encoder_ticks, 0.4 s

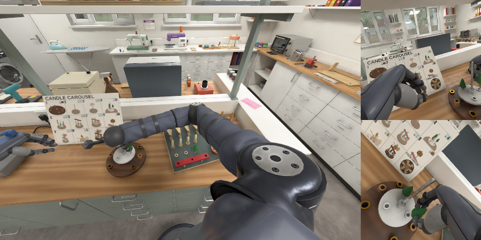R joints 69 27 -83 103 36 -97 96, 553 -96 119, -2 -1 -100, 91 -41 -1, 16, tips 15 29 124, 24 59 125, 7 61 125, -10 43 56, -22 41 51. L joints 64 32 -53 52 122 -61 -42, 685 153 212, -9 -62 -78, -69 60 -40, 5, tips 15 -37 125, 21 -57 126, 4 -57 126, -12 -57 122, -28 -60 109. Torso joints 781. Base. Head -41 43. Camera 113 -54 637, 55 -48 -68, -66 -75 0
2837,2358,1098,3220,2452,948,3135,16,15,29,124,24,59,125,7,61,125,-10,43,56,-22,41,51,2779,2416,1447,2636,3433,1351,1576,5,15,-37,125,21,-57,126,4,-57,126,-12,-57,122,-28,-60,109,781,0,0,2048,1577,2537

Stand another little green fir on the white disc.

2824,2340,1093,3191,2440,952,3147,2,16,37,122,23,56,124,6,56,123,-10,43,56,-22,41,52,2779,2416,1448,2635,3434,1350,1575,5,15,-36,125,21,-57,126,4,-57,126,-12,-57,122,-28,-59,109,781,0,0,2048,1578,2537
